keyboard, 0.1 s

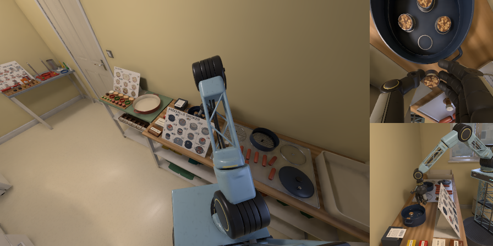R 189 812 797, 2 100 -8, 97 0 25, 31, tips 0 -27 176, 30 24 177, 0 27 178, -30 27 178. Base. Camera 932, 0 74 67, 100 0 0

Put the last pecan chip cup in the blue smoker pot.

> a11 r1 w17 q3 x15
